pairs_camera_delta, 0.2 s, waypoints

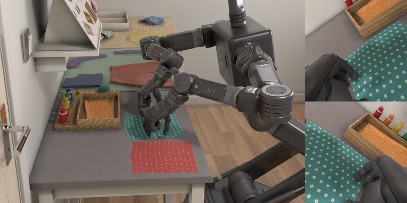R -11 44 1706, 7 97 25, -97 12 -20, 25, tips 15 18 125, 15 74 125, 6 44 74, -10 40 66, -22 39 59. L 14 108 1548, 3 86 50, 100 -6 5, 26, tips 15 -18 125, 15 -74 125, 6 -44 74, -10 -40 66, -21 -39 60. Base. Camera 1478, 0 -93 -38

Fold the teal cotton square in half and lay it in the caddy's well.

R: position x=+1 y=+3 z=+1 rotation rx=+0.2 ry=-0.6 rz=+0.1 grip=-3 thumb thumb_x=+0 thumb_y=+2 thumb_z=+0 index index_x=+0 index_y=-1 index_z=+0 middle middle_x=+0 middle_y=+0 middle_z=+0 ring ring_x=+0 ring_y=+0 ring_z=+0 little little_x=+1 little_y=+0 little_z=-1 | L: position x=+2 y=+2 z=+1 rotation rx=-0.1 ry=-0.1 rz=+0.3 grip=-3 thumb thumb_x=+0 thumb_y=-2 thumb_z=+0 index index_x=+0 index_y=+1 index_z=+1 middle middle_x=+0 middle_y=+0 middle_z=+1 ring ring_x=+0 ring_y=+1 ring_z=-1 little little_x=+0 little_y=+0 little_z=+0 | base forward=+0 left=+0 turn_left=+0.0
